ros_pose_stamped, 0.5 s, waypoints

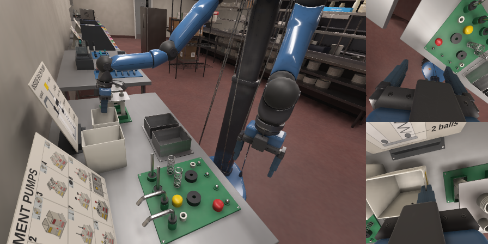R 623 -446 133, 13 -7 -99, -49 -87 0, 3. L 601 280 221, 0 0 -100, 0 -100 0, 94. Base. Camera 1070 318 589, -72 -46 -52, -59 81 9
right_pose: {position: {x: 0.6230, y: -0.4460, z: 0.1331}, orientation: {x: 0.965, y: -0.253, z: 0.072, w: 0.017}}
right_gripper: {position: 0.0025}
left_pose: {position: {x: 0.6007, y: 0.2795, z: 0.2211}, orientation: {x: -1.000, y: 0.000, z: 0.000, w: 0.000}}
left_gripper: {position: 0.0940}
base: {forward: 0.0000, left: 0.0000, turn_left: 0.000}

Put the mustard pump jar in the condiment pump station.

right_pose: {position: {x: 0.6012, y: -0.4470, z: 0.2023}, orientation: {x: 0.990, y: -0.117, z: 0.074, w: 0.007}}
right_gripper: {position: 0.0000}
left_pose: {position: {x: 0.6006, y: 0.2796, z: 0.2211}, orientation: {x: -1.000, y: 0.000, z: 0.000, w: 0.000}}
base: {forward: 0.0001, left: 0.0001, turn_left: 0.000}
